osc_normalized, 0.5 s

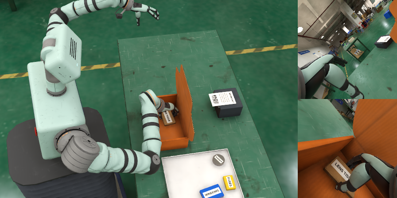R 489 42 817, 0 0 -100, 100 0 0, 50, tips 13 7 104, 18 70 105, 3 69 105. L 517 418 1091, 33 -9 -94, -91 24 -34, 81, tips 13 10 103, 18 -89 104, 3 -90 105. Base. Camera 111 -832 2140, 19 59 -78, 95 -32 0

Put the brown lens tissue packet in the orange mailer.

[-0.005, -0.005, -0.005, 0.005, 0.014, -0.002, -0.26, -0.006, -0.172, 0.028, 0.002, 0.098, 0.010, 0.003, 0.073, 0.013, 0.000, 0.000, 0.000, 0.000, 0.000, 0.000, -1.00, 0.000, 0.000, 0.000, 0.000, 0.000, 0.000, 0.000, 0.000, 0.000, 0.000, 0.000, 0.000]
